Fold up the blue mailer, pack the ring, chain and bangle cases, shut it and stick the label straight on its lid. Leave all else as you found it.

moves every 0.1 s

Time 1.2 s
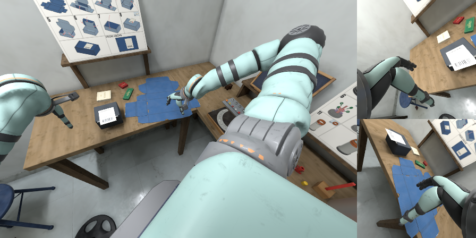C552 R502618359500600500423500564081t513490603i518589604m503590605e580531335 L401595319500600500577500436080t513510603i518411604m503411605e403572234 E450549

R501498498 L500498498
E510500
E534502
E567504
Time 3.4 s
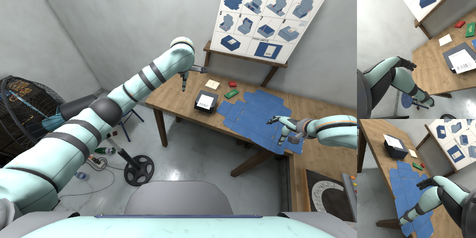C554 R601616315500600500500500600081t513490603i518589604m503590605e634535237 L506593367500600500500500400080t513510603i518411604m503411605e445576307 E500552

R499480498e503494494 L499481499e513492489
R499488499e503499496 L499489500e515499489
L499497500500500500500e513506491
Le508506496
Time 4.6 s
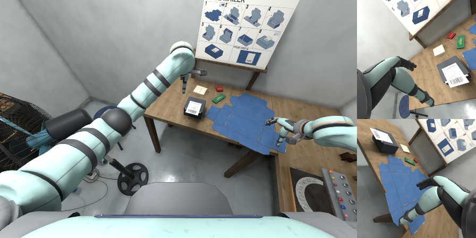C554 R602617317501600500500500600081t513490603i518589604m503590605e635539240 L507595370501600500500500400080t513510603i518411604m503411605e451581303 E500552

B538461439
B541457434
B540457434
B537461439
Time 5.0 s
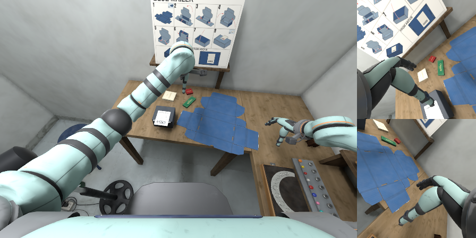C554 R601618316500600499500501600081t513490603i518589604m503590605e632538236 L506596368500600499500499400080t513510603i518411604m503411605e447581299 E500552

R498496494 B533467447
B526474459
B516483474
B507493489
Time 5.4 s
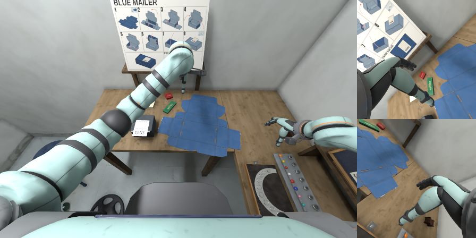C554 R600618315500600499499501600081t513490603i518589604m503590605e632538235 L505595368500600500500500400080t513510603i518411604m503411605e448582301 E500552

hold
hold
hold
hold
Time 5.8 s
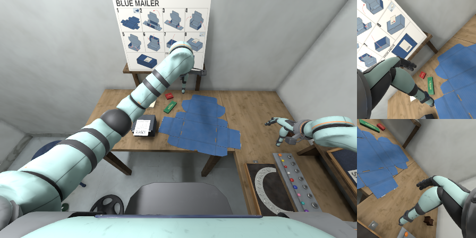C554 R601617317500600500500500600081t513490603i518589604m503590605e636538238 L506595369500600500500500400080t513510603i518411604m503411605e452582305 E500552

hold
L502500500
L503501498501502500500e497498501
L508505495502506500500e494495503
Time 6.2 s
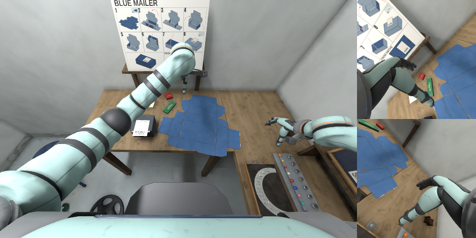C554 R601618316500600500500500600081t513490603i518589604m503590605e634539237 L507596369500600501498501400080t513510603i518411604m503411605e450581304 E500552

L515512493502510500500e492491505
L519521492501513500500e489488507
L518531492500515501500e486485508
L510542491498516501500e483483509
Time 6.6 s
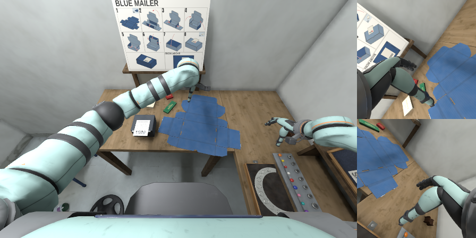C554 R601618317500600500500500600081t513490603i518589604m503590605e635539237 L516608366498600502477502403080t513510603i518411604m503411605e446576307 E500552

R499498499 L497549492496514501500e479481508
L481553494495511501500e478480507
L466552496494508501500e477480506
L456547499493505500500e477480504
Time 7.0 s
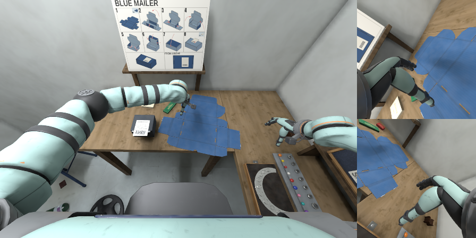C554 R601618316500600500500500600081t513490603i518589604m503590605e635538237 L506632364495600496463494407080t513510603i518411604m503411605e437568310 E500552

L452539502494502500500e480482503
L454528503495499500500e484484502
L461519503e488488501
L472511502498499499500e492492500
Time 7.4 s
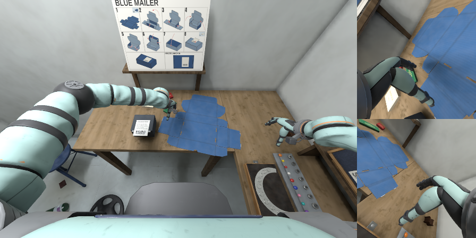C554 R601618316500600500500500600081t513490603i518589604m503590605e635538237 L488644365495599490463489408080t513510603i518411604m503411605e429561311 E500552

L485504500
hold
hold
hold
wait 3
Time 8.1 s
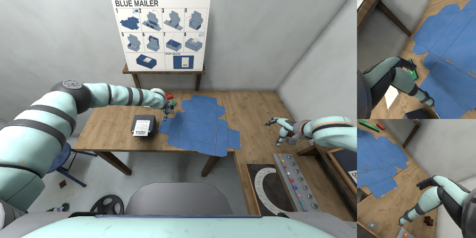C554 R601618316500600500500500600081t513490603i518589604m503590605e635539237 L486645365496599489463488408080t513510603i518411604m503411605e427561311 E500552

L499497498
hold
hold
hold
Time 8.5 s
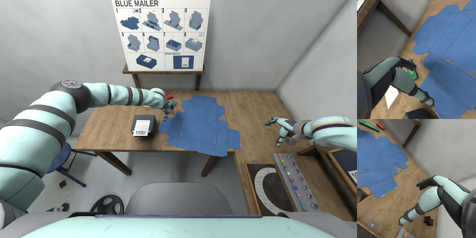C554 R601618316500600500500500600081t513490603i518589604m503590605e635539237 L486645365496599489463488408080t513510603i518411604m503411605e427560311 E500552

R500499500
R503501503501502500500
R508506509502505500500
R511512516502508500500
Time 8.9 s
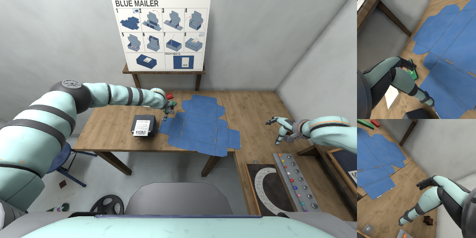C554 R604621320500600501505499600081t513490603i518589604m503590605e636544237 L486645365496599489463488408080t513510603i518411604m503411605e427560311 E500552

R508521522501509500500
R499528526499508500500e494565515
R485533529497506501500e486569524
R469535531495503501500e477565534
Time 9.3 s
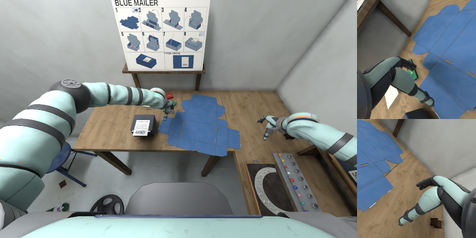C554 R601634332498600497515503599081t513490603i518589604m503590605e633569243 L486644365496599489464488408080t513510603i518411604m503411605e427560311 E500552

R456531530494499501500e470557539
R451524525494496500500e468545538
R456516519495496499500e472531533
R468507512497496499500e479519523
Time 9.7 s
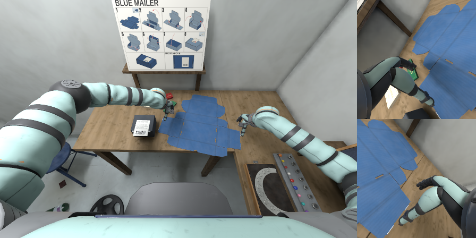C554 R582644342498599488511512599081t513490603i518589604m503590605e621589259 L486645365496599489464488408080t513510603i518411604m503411605e427560310 E500552

R483502505e489509511
hold
hold
hold
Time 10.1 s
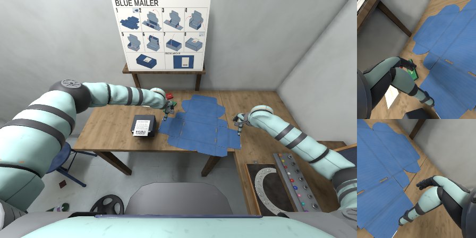C554 R580645343499599488509512599081t513490603i518589604m503590605e618591262 L486644365496599489463488408080t513510603i518411604m503411605e427560311 E500552

hold
hold
R498498499
R498496498
hold
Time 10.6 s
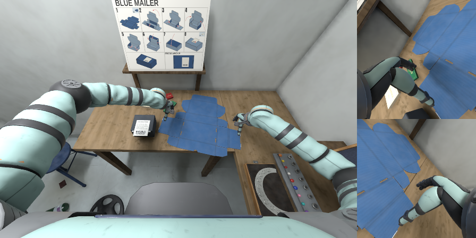C554 R580644342499599488509512599081t513490603i518589604m503590605e618591262 L486645365496599489463488408080t513510603i518411604m503411605e427560310 E500552

hold
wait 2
Ri499500500m500494500
Ri498500500m500472495
Ri496500500m501453477
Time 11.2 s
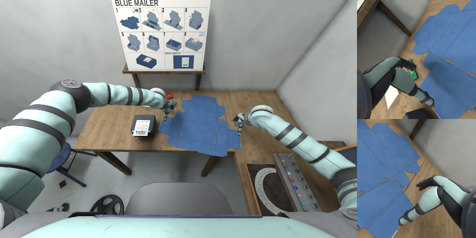C554 R580645342499599488509512599081t513490603i517589604m503580605e618591261 L486645365496599489463488408080t513510603i518411604m503411605e427560310 E500552

Ri496500500m502457463
Rm503476467
Rm502492481
Rm500498493
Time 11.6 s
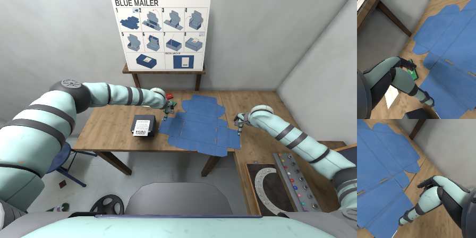C554 R580645342499599488509512599060t513489603i513588604m505537568e618591262 L486645365496599489463488408080t513510603i518411604m503411605e427560310 E500552

Rm500499495
R499502499 L499502499
R497518498 L498519498500499500500
R495532498 L498534497499499501500
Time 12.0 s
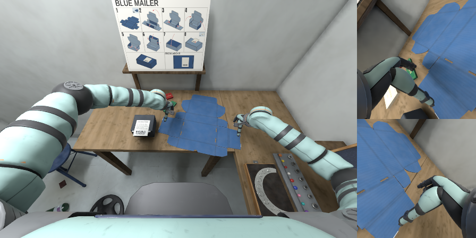C554 R579651342499599488509512599060t513489603i513588604m505536563e615595261 L486651365496599488464487407080t513510603i518411604m503410605e430566310 E500552

R495524499 L498524497
L499507498
R499499498
hold
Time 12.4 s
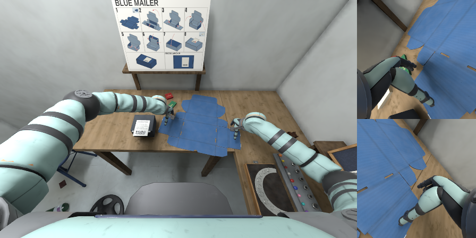C554 R578655342499599488509512599060t513489603i513588604m505536563e614596261 L486655364495599488464487408080t513510603i518411604m503410605e431568309 E500552

hold
hold
R500501500 L499501499
R499504499 L499504499
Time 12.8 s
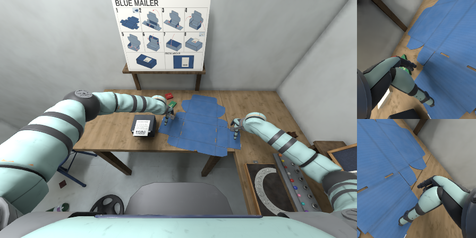C554 R579655342499599488509512599060t513489603i513588604m505536563e614596261 L486656364495599488464487407080t513510603i518411604m503411605e431568309 E500552

R499506499 L499506499
R499508499 L499508498
R499509498 L500509498
R499509498 L500508499
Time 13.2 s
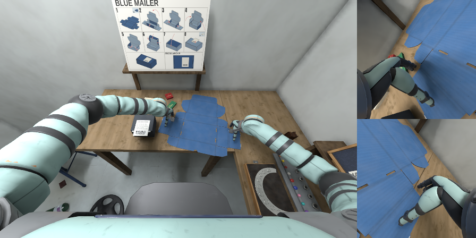C554 R578660342499599488509512599060t513489603i513588604m505536563e613598260 L486660364495599488464487408080t513510603i518411604m503410605e432571308 E500552

R499507499 L499506499
R499504500 L499504498
R499502500 L499504498
hold
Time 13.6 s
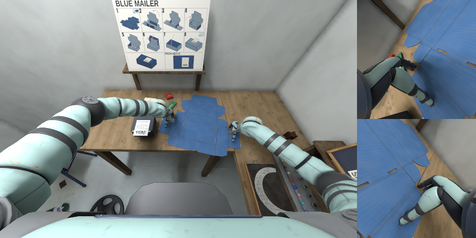C554 R578662343499599488509512599060t513489603i513588604m505536563e612599261 L486661365495599489464488407080t513510603i518411604m503411605e433573309 E500552

Ri500502499 L499504499499500500500
hold
hold
R498500497 L499501491m500498501
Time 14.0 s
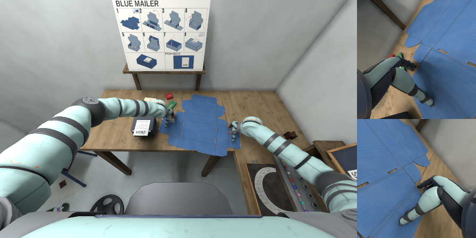C554 R578662343499599489509511599060t513489603i512587604m505536563e612599262 L486661365496599490464489407080t513510603i518411604m504412604e433573309 E500552

R497499494i501503499 L498499483498498500500e491494501
R497499491499497500500i501503499 L497499475498496500500m500501502
R496499488499494500500 L495499470498494501500m500503502
R496499487499491500500 L494499468498493500500m500504502
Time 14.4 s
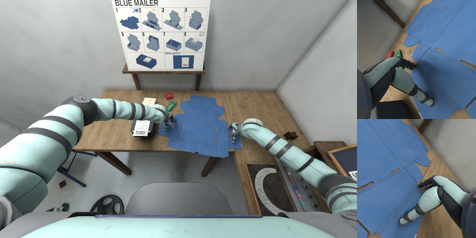C554 R577662339499599488505512599061t513489603i512590603m505536563e613599258 L485661355496599489470489405080t513510603i518410604m503406605e427571307 E500552

R496499488499489500500 L494500468498493500500m501505501
R496499488499489500500i501500500 L494500469499493500500m501505500
R496499489500491500500 L494500470499493500500
R497499489500494500500i501500500 L495500470498494501500m500504500e491503496
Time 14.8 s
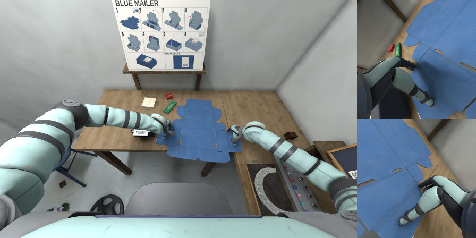C554 R576662335501599489490512599061t513489603i513590604m505536563e616596256 L483661343498599489480489403080t513510603i518411604m504411606e419574305 E500552

R498499488499497500500i501500500 L496500470499495501500e493503497
R499499490 L497500474499496500500e494504497
R499499492 L499500479m500501500
R500499495 L499500488
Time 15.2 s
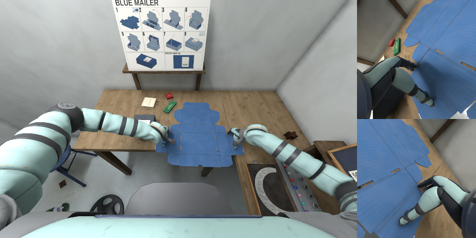C554 R576662331502599488487512598061t513489603i513589604m505536563e618595254 L482660332498599488485488402080t513510603i518411604m504411605e416575303 E500552

L499499496
R501494501 L498496500
R502487502t500503501i500497501 L498493500t500498501i500503501m500504500
R502480503t500508501i499492499 L505492497501500500500t500492501i500508501m500508500
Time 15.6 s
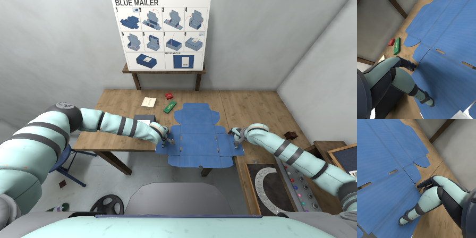C554 R576659331502599488487512598059t513490603i514587605m505536563e619594254 L482659332498599488485487402080t513510603i518411604m504413605e416574303 E500552

R501474504500499500500t500510498i499488492 L515494492502501500500t500488501i500511501m500512500
R499467511501497500500t500512492i500489489 L526494487502503499500t500488501i500512500m500512500
R497462521503495501500t500511487i500490487 L534493484503504499500i500511500m500512500e523507504
R494465530504492501500t500510489i500497494 L536493482504504499500t500495499i500511500m500511500e528507504
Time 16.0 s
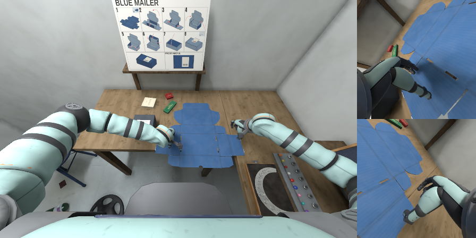C554 R576646337502599490483510598037t513505598i513571595m505536563e622588258 L492657327498600491482491402057t513497606i518426605m504427605e422576305 E500552

R492469536504489502500t500504494i500497497 L537494482504504499500t500497498i500505500m500505500
R490471538505488502500t500502499i500500499 L537494482504504499500t500493499i500505500m500504500
R490472539505488502500t500503501i501494498m500500499 L536494483504504499500t500498500
R490471538505488502500t500499500i500499500 L537496485503503499500t501486499i500512499m500507499e532509498
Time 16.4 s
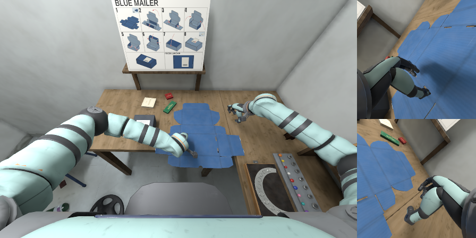C554 R572634354500600496466503594030t513510592i513568591m505536563e618583270 L509655320499600497476497403045t513492605i518433605m504434605e435581305 E500552

R490471538506488502500t500503498i500498499 L538499488502502499500t500497500i500501500m500501500e536508497
R490472539506488502500t500500498i500502500 L539503493t500490499i500505499m500502499e537508494
R491473537506488502500i500501500 L538506497501501500500t499502500i500495500m500497500e537509492
R493477530505491502500m500500501 L530506498i500497500e531507492
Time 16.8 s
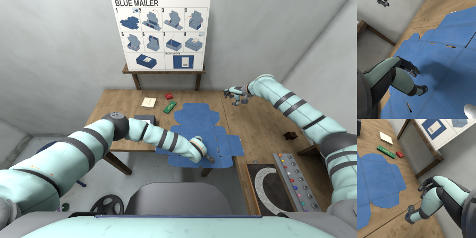C554 R568622371497600504449495586028t513511591i513567591m505536562e611579283 L527657317499600499474499403034t513484604i518438605m504436605e451585302 E500552

R494483521503494501500 L521505498e521504493
R496489510502496500500 L510501499
L502499499
hold
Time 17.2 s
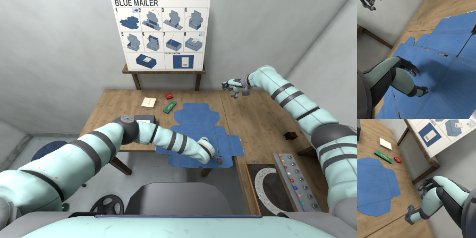C554 R567618377495600507443492582029t513511591i513568591m505536563e607578288 L532658317499600499474499404040t512487604i518435605m504434605e457586300 E500552

hold
R499499499
hold
hold
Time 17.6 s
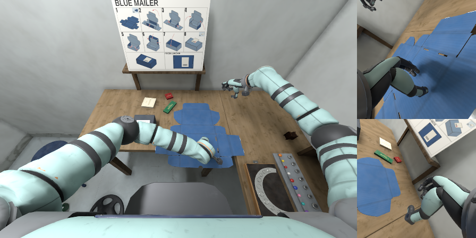C554 R567618377495600507443492582029t513511591i513568591m505536563e607578288 L533658317499600499474499404040t512487604i518435605m504434605e457586300 E500552

R499499499 L498499500
hold
L499499499
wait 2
L497504499
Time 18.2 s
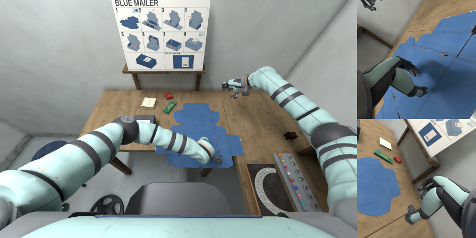C554 R567618378495600507443492582029t513511591i513568591m505536563e607578288 L532659317499600499474499404040t512487604i518435605m504434605e457586300 E500552

L495510498501501499500
L496508498503501499500
L498503498506500500500
L498503497510500500500
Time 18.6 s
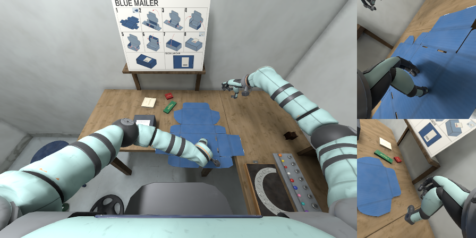C554 R567618378495600507443492582029t513511591i513568591m505536563e607578288 L532661317500600504473504404040t513487604i518435605m504434605e457588299 E500552

L498505496513500500500
L498506497514500500500
L498507498514500500500e508510490
L498507498514500500500t500500501e508511489
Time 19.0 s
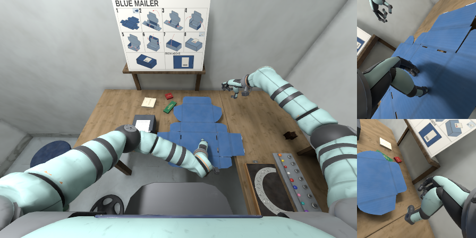C554 R567618378495600507443492582029t513511591i513568591m505536563e607578289 L532662317501597524473524407040t513487604i518434605m504434605e458592297 E500552

L499508499514500500500m499500501e505517485
L498508499514500501500i500500501e502522482
L498508500514500501500e501522480
L498508501512499500500e502517483
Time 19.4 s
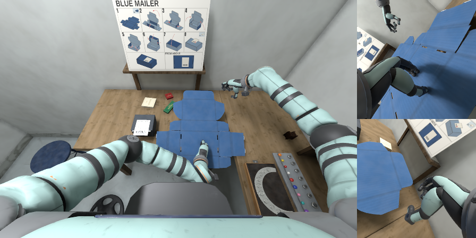C554 R567618378495600507443492582029t513511591i513568591m505536563e607578289 L532661316501590544472543414039t512487605i517434606m503434605e459600290 E500552

L498508502508499500500e502511487
L498507503504500500500t501501500i501500500m500501500
hold
hold
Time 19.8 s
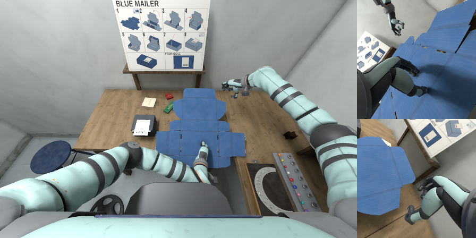C554 R567618378495600507443492582029t513511591i513568591m505536563e607578289 L532662316501586551473550417039t512486604i517434606m503434605e459603287 E500552

Lt502502500
R498499501
R492498505498502499500 Li502500500
R483497510495504497500 Lm501502501
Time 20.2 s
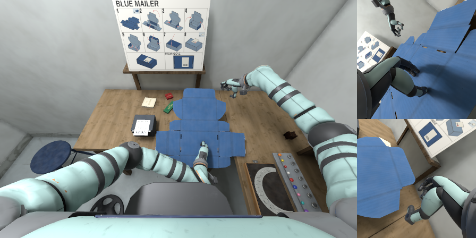C554 R565618380496600505445494583029t513511591i513568591m505536563e606578291 L532662316501586551473550418040t512486604i518434605m503434605e459603287 E500552

R472495515493505495500
R466494520491507494500
R467499523490507494500 Lt503502501i500501500m501502500
R471505523492506495500
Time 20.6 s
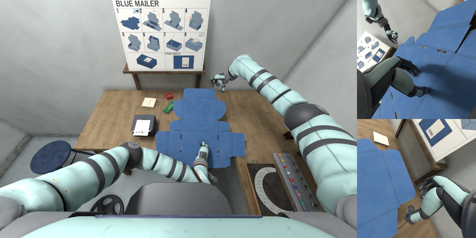C554 R552617387504599491453510588029t513511591i513568591m505536563e591573303 L532662316501586551473550417040t512487604i519434605m504434605e459603287 E500552

R483511518496504497500
R494514513 Li499500500
R500512508
R501509503
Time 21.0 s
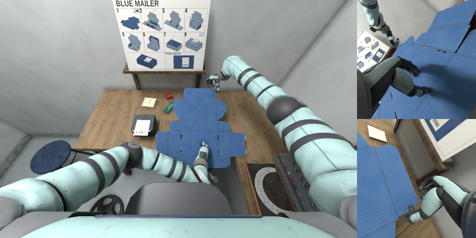C554 R549623392506599488455513589029t513511591i513568591m505536563e579571308 L532662316501586551473549417039t512486604i519434605m504435605e459603287 E500552

R501510499 Lt503503501i498501500
R500511496
R500508492
R500504489
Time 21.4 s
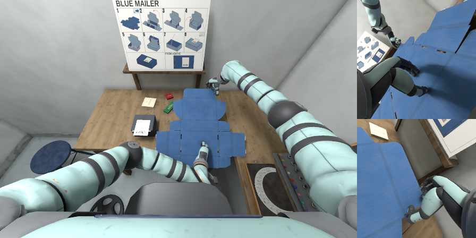C554 R549627389506599489456513589029t513511591i513568591m505536563e581574306 L532662316502586551472549417039t512486605i518434605m504435605e459603287 E500552

R500501489 Lm500501501
R500496492
R500491491500498500500i500499500m500500499 Lm500500501
R500486487501496501500
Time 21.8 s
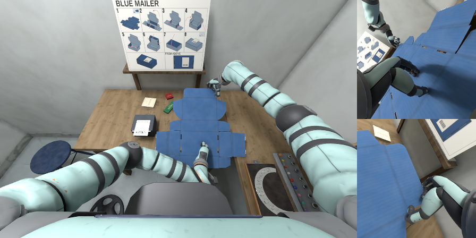C554 R549624385506599490454511588031t513511591i513571592m505537563e586575303 L532662316502586551472549418039t512487605i517435605m504436605e459603287 E500552

R500479481502495502500i500497499 Lt504503501
R501475474502492502500i501496499 L497507504500499501500i500499500m500499501
R503476469501486501500i501494499m500499498 Lt504503500
R504481467500480501500i501493499 Lt504502500m500497501
